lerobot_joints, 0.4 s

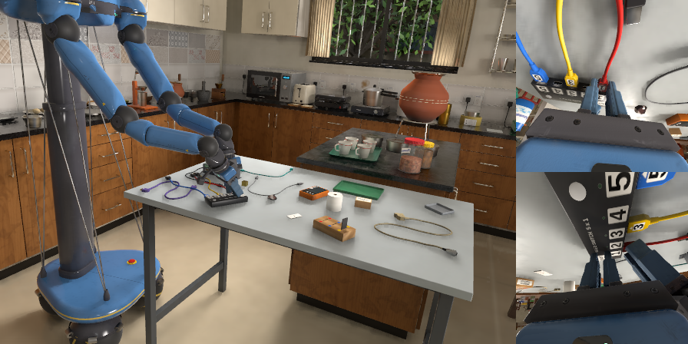R joints -1 32 53 28 -62 -55, 704 -109 40, 39 42 -82, -75 67 -1, 12. L joints -22 38 44 10 -60 -24, 667 -61 27, 30 -28 -91, 68 73 0, 19. Torso joints 705. Base. Camera 1101 -1439 556, -23 93 -30, 96 26 6
{"right_j1.pos": -1.3, "right_j2.pos": 32.5, "right_j3.pos": 52.8, "right_j4.pos": 28.0, "right_j5.pos": -62.5, "right_j6.pos": -55.3, "right_grip.pos": 12, "left_j1.pos": -22.3, "left_j2.pos": 38.4, "left_j3.pos": 43.8, "left_j4.pos": 9.8, "left_j5.pos": -59.5, "left_j6.pos": -24.2, "left_grip.pos": 20, "t1.pos": 705.4, "forward.pos": 0.0, "left.pos": 0.0, "turn_left.pos": 0.0}

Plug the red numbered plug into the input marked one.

{"right_j1.pos": -1.5, "right_j2.pos": 33.5, "right_j3.pos": 48.4, "right_j4.pos": 28.0, "right_j5.pos": -60.5, "right_j6.pos": -56.4, "right_grip.pos": 13, "left_j1.pos": -22.3, "left_j2.pos": 39.6, "left_j3.pos": 41.4, "left_j4.pos": 9.9, "left_j5.pos": -58.4, "left_j6.pos": -24.4, "left_grip.pos": 33, "t1.pos": 704.6, "forward.pos": -0.2, "left.pos": 0.1, "turn_left.pos": 0.0}
